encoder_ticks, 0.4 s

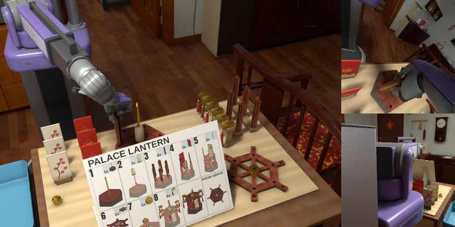R joints -20 89 121 30 -104 -117, 536 263 987, 8 -3 -100, -76 64 -8, 9, tips 16 38 123, 22 67 122, 5 58 118, -8 31 78, -18 32 70. Torso joints 703. Base. Camera 1517 211 1803, -75 19 -64, 25 97 -1
1818,3064,121,2385,868,716,9,16,38,123,22,67,122,5,58,118,-8,31,78,-18,32,70,703,0,0,2048

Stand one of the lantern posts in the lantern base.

1816,3056,123,2377,869,691,0,17,53,117,22,59,121,4,51,116,-9,31,77,-17,32,71,703,0,0,2048
